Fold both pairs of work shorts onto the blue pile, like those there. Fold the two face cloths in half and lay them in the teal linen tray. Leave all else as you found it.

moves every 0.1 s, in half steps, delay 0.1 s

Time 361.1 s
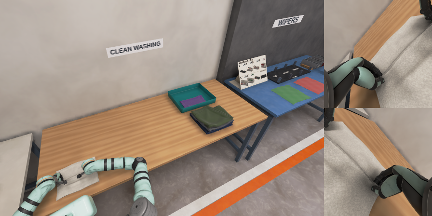C541 R377762394500600500456500590003t514535602i519550604m504551604e461729381 L332762371500600500544500410002t514465603i518450604m503450604e319727279

Lt502477488i498517493
hold
hold
Li500518493
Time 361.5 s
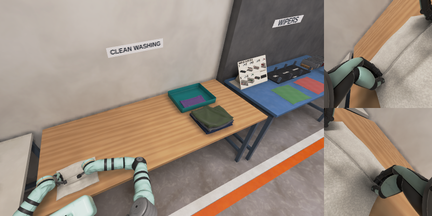C541 R377762394500600500456500590003t514535603i519550604m504551604e461729381 L332762371500600500544500410002t513465603i516450605m503450604e319727279

R500496497 L502498499
R502478499 L502480499t503476488m501508497
R502456499 L502458499i499518492
R502444499m500493497 L500444497
R500442497 L502442496t502475487m501508496
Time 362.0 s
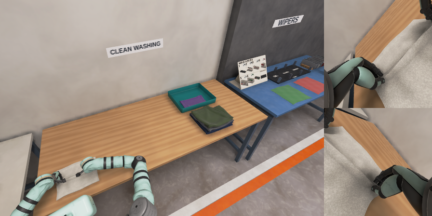C541 R377756394500600500456500590003t514535603i519550604m504551604e461726382 L332756372500600500544500410002t514465603i518450605m503451605e319725280

R502444496 L502442499
R502446499 L502444499m501509496
R502444499 L502446499
R502444499 L502446499
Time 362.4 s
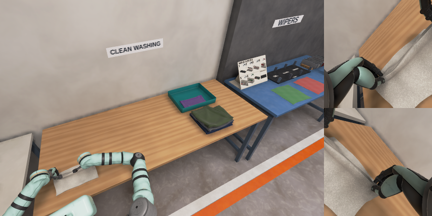C541 R377744394500600500456500590003t514535603i519550604m504551604e460719383 L332744372500600500544500410002t514465603i518450605m504451605e319719281

R502444499500498500500 L500444497
R499444498 L500444497501498502500
R497446500504498502500 L499444498504498502500
R495446504507498505500 L496446498505498503500
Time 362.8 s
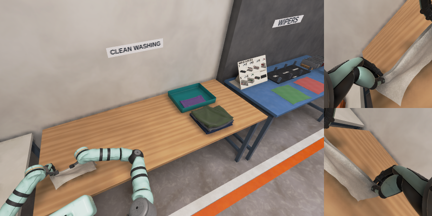C541 R376732394500600501455499589003t514535603i519550604m504551604e458712384 L331732372500600501545501411002t514465603i518450605m504451605e319712283

R489446506509496505500 L494448499511496507500
R486448509514494507500 L493448501515494509500
R483448511517492512500i498483493 L488448502516492510500
R480448514519492513500 L487448500517492512500
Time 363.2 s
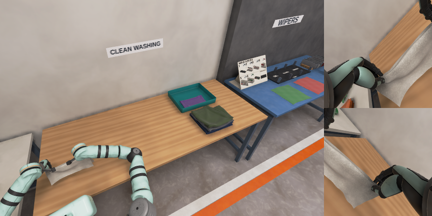C541 R373721397495599509452490587003t514535602i519551604m504551604e456707383 L329721372494599509548511413002t514465603i518450605m504451605e318707282

R479448515520492512500m500492497 L487448500520492512500
R479450515521492513500 L486450501521492513500i499519491
R479450515521490513500 L487450503521490513500
R479450515521490513500 L487450503521490513500
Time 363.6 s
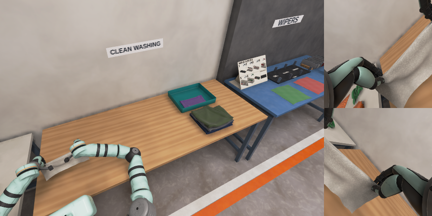C541 R368710401484596523448472581002t514536602i517551605m504551604e455705383 L325710374484596523552528419002t513464603i516450605m504450605e317704281

R479450515521492513500 L487448503521492513500
R479452515521492513500 L487452503520492512500
R488468510515494509500i499481492 L492470499514494507500
L499488498
